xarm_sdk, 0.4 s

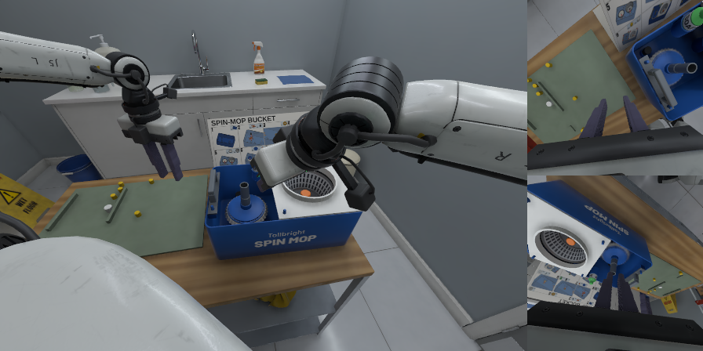R 392 211 292, 23 53 -82, -92 40 0, 12. L 334 497 225, 1 0 -100, 33 -95 0, 39. Base. Head 34 40. Camera 140 48 567, 63 43 -65, 56 -83 0
right.set_servo_cartesian([391.9, 210.8, 292.2, 179.9, 35.1, -113.4])
right.set_gripper_position(83)
left.set_servo_cartesian([333.9, 496.6, 224.7, 179.8, -0.6, 19.0])
left.set_gripper_position(257)
base.move(0.0, 0.0, 0.0)
head.move(34.3, 40.2)

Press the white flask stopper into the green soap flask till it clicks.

right.set_servo_cartesian([391.9, 210.7, 292.2, 180.0, 35.0, -113.4])
left.set_servo_cartesian([293.9, 579.0, 179.4, 180.2, -0.3, 2.1])
